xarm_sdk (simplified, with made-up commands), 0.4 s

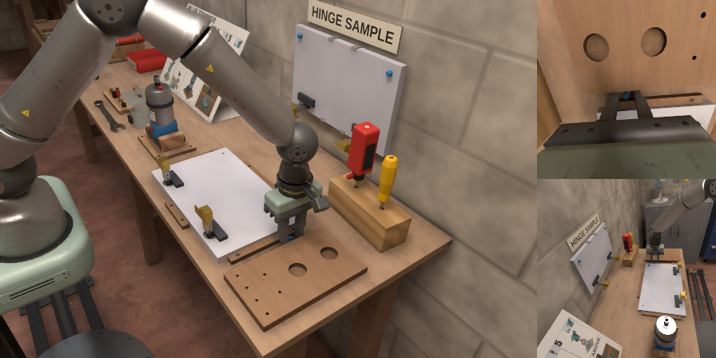R 494 -282 22, 0 0 -100, -100 0 0, 29. Camera 90 -778 624, 46 67 -58, 83 -56 1
arm.set_servo_cartesian([494.5, -281.6, 21.8, 180.0, 0.0, -90.1])
arm.set_gripper_position(224)

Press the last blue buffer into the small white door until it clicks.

arm.set_servo_cartesian([494.6, -281.7, 17.8, 180.0, 0.0, -90.1])
